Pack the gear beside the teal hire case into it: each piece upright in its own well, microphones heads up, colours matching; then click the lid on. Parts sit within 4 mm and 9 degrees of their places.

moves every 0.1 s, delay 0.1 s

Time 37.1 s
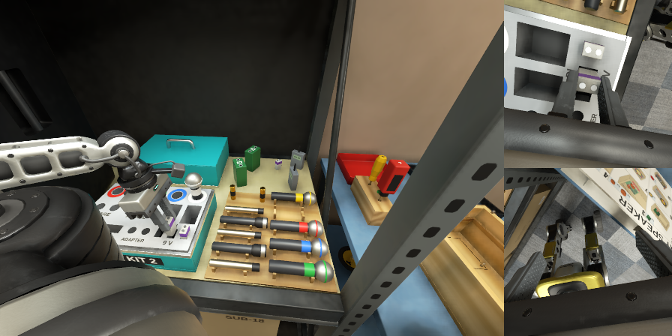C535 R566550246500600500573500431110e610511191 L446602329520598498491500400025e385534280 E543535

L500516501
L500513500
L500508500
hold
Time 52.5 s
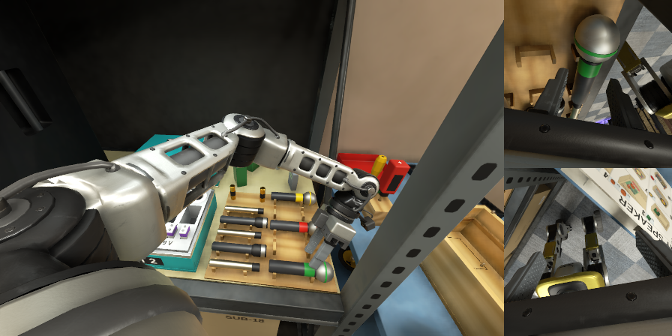C535 R566550246500600500573500431110e610511191 L533620315456584467490459409048e491546335 E543535

L490519493
L494513495
L496507497
L498503499
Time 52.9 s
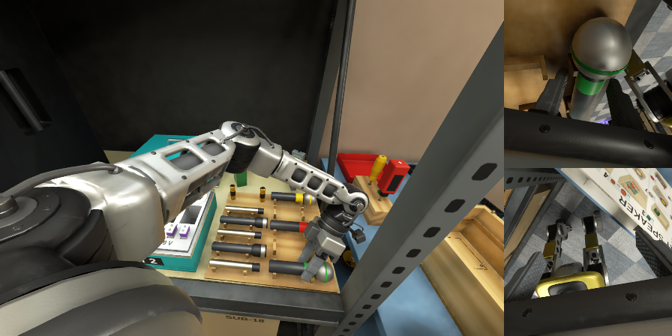C535 R566550246500600500573500431110e610511191 L529627312456584467490459409048e489550335 E543535

hold
L500501500500500501460
L500501500500500501460
L500500500500500500469
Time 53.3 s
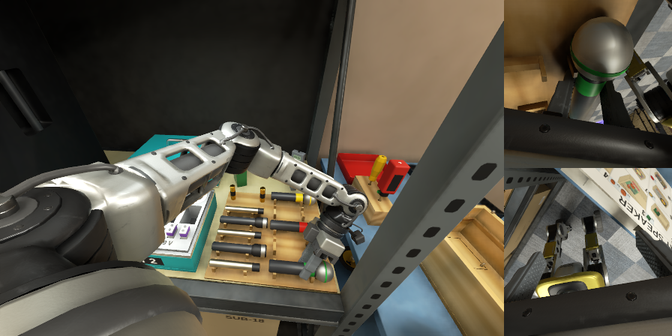C535 R566550246500600500573500431110e610511191 L529627312455583467490459409030e489550335 E543535

hold
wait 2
L500497500
L500493500
L500485500501499499500
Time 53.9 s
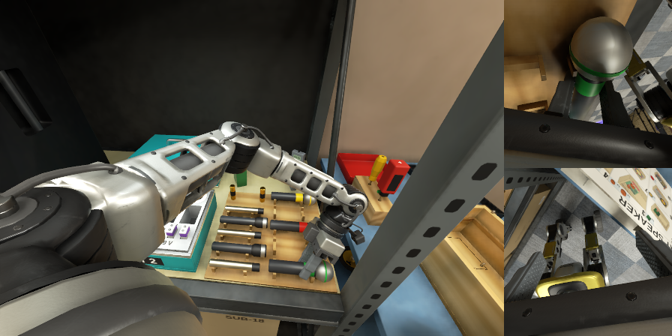C535 R566550246500600500573500431110e610511191 L529626312456583467490459409030e489549335 E543535

L497477502502498497500
L486470506503495492500
L476466510505493487500
L469467513506492485500
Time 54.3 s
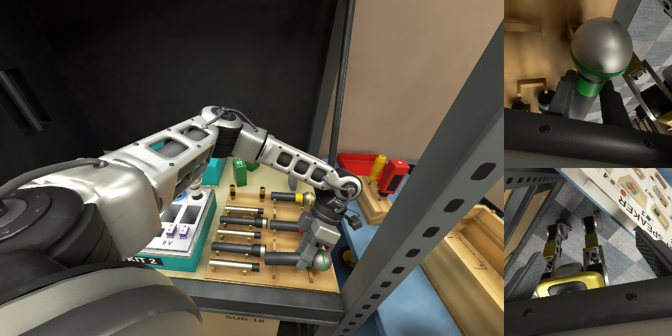C535 R566550246500600500573500431110e610511191 L525616314465588469492464407030e480543339 E543535

L465470515506491485500
L463472515506491486500
L462472515506491486500
L461473516506491486500
